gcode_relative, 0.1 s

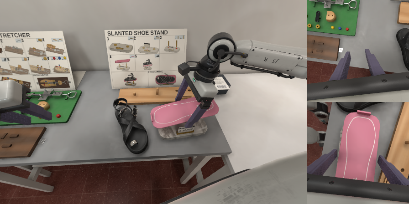R 404 -235 92, 3 21 -98, 99 -16 0, 124. L 458 240 179, 38 0 -93, 0 -100 0, 45. Head -18 48. Camera 145 -24 491, 64 -21 -74, -31 -95 0

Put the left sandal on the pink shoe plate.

G4 P0
